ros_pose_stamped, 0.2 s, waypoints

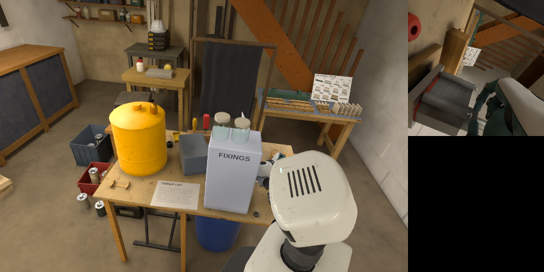R 214 -838 139, -75 -62 -23, 62 -78 8, 7, tips 18 31 107, 20 60 108, 6 44 65, -10 43 57, -22 42 52. Base. Camera 16 314 1038, 48 -66 -57, -78 -62 5
pose: {position: {x: 0.2143, y: -0.8378, z: 0.1388}, orientation: {x: 0.748, y: 0.236, z: -0.575, w: 0.233}}
gripper: {position: 0.0066}
thumb: {thumb_x: 0.0184, thumb_y: 0.0305, thumb_z: 0.1066}
index: {index_x: 0.0203, index_y: 0.0604, index_z: 0.1083}
middle: {middle_x: 0.0064, middle_y: 0.0439, middle_z: 0.0648}
ring: {ring_x: -0.0099, ring_y: 0.0425, ring_z: 0.0568}
little: {little_x: -0.0221, little_y: 0.0416, little_z: 0.0517}
base: {forward: 0.0000, left: 0.0000, turn_left: 0.000}

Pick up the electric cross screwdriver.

gripper: {position: 0.0088}
thumb: {thumb_x: 0.0174, thumb_y: 0.0290, thumb_z: 0.1065}
index: {index_x: 0.0184, index_y: 0.0640, index_z: 0.1082}
middle: {middle_x: 0.0064, middle_y: 0.0435, middle_z: 0.0714}
ring: {ring_x: -0.0100, ring_y: 0.0407, ring_z: 0.0604}
little: {little_x: -0.0215, little_y: 0.0406, little_z: 0.0551}
base: {forward: 0.0002, left: 0.0001, turn_left: 0.000}
